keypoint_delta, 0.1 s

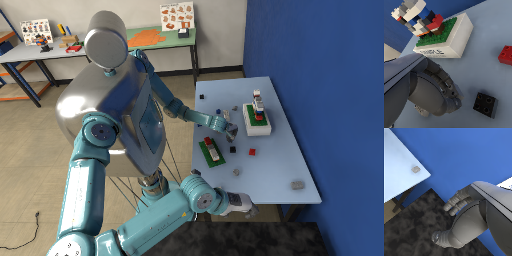R 67 636 250, 0 100 0, 100 0 9, 47, tips 15 16 124, 21 78 125, 4 78 125. L 129 873 768, 1 100 0, -63 1 -78, 26, tips 15 -26 124, 20 -67 125, 4 -67 125. Base. Camera 926, -8 70 71, 99 11 0

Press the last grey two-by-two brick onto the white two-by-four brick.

R500500500495500499504500500t500500500i500500500 L467463459501500517492500485t502478493i500514496m500507498 B500500500
